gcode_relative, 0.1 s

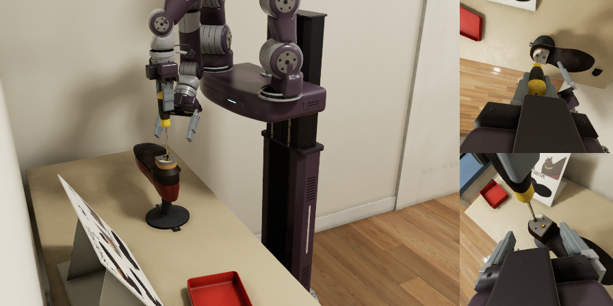R 342 46 278, 54 45 -71, 64 -77 0, 94. L 377 84 388, 0 1 -100, -5 -100 -1, 29. Base. Camera 897 1265 795, -48 -78 -40, -85 53 -1

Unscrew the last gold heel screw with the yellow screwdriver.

T2 G91 G1 X0.1 Y-0.5 Z0.1 A-0.1 B0.0 C12.9 S0.0
